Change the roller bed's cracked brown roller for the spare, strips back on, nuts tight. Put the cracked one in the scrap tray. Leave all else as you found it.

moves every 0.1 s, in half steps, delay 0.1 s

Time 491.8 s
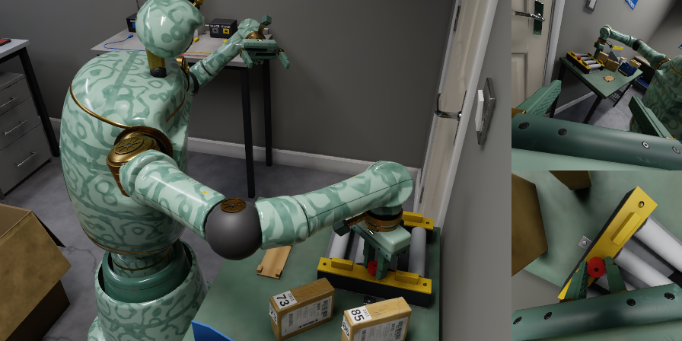C534 R551675413500600501470499595037e486619383 L505631585527517405406484470110e431664631

R499498502498514499500
hold
R500500500500496500500
R500500500500474500500
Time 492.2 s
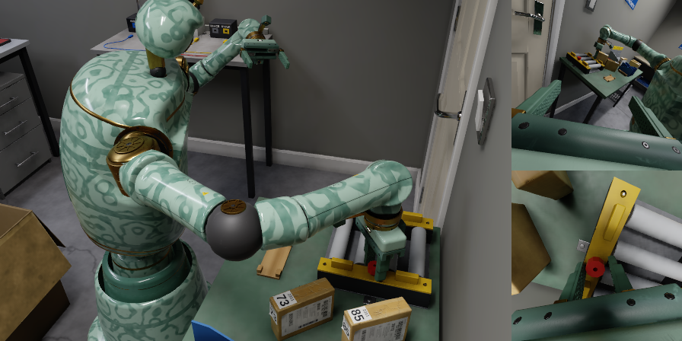C534 R551675414501600500476500597037e486619383 L505631585527517405406484470110e431664631

R500500500500446500500
R498498499500414500500
R498498499500394500500e499482502
R500498500500382500500
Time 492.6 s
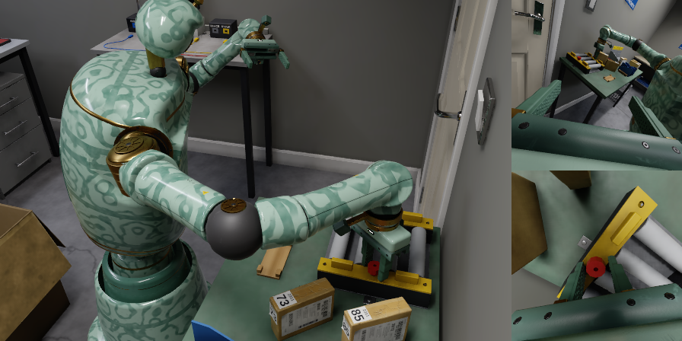C534 R551675414501600501435500576037e485617383 L505631585527517405406484470110e431664631

R500498500500380500500
R498500499500378500500
R497498500500378500500
R497498500499380502500
